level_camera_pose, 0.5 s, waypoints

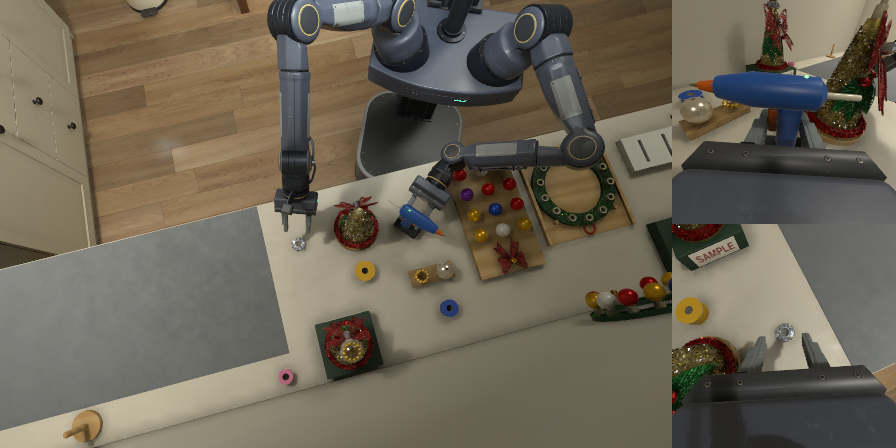R -114 1124 253, -5 83 -55, -100 0 9, 51. L 210 1141 278, -57 20 -80, -81 0 58, 41. Base. Camera 2039, 0 97 23, 100 0 0
R471781313495583445400500509051 L552785320443520420419500558041 B500500500

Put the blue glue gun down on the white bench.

R471789310495583444400500509051 L552785320443520420419500558070
